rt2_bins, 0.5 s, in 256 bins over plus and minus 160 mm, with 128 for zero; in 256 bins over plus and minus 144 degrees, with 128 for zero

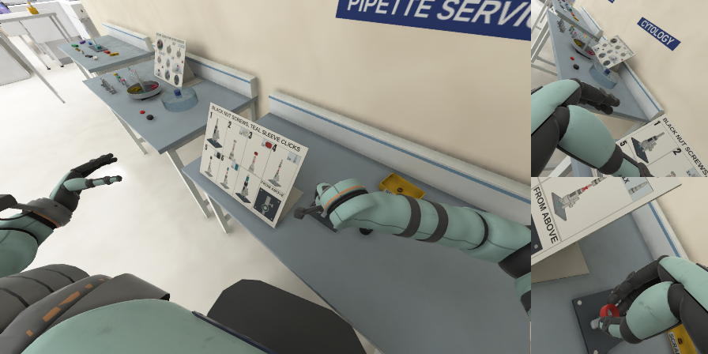R 399 -10 177, 0 0 -100, 98 19 0, 12, tips 13 26 104, 18 51 105, 3 51 106. L 248 465 328, 86 -50 -9, -49 -87 9, 81, tips 13 10 103, 18 -89 104, 3 -89 105. Base. Camera 111 30 624, 59 24 -77, 34 -94 -3

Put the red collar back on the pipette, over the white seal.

0 190 96 169 128 128 128 255 128 128 128 128 128 128 127 127 127 128 128 128 128 128 128 0 128 128 128 128 128 128 128 128 128 128 128 128
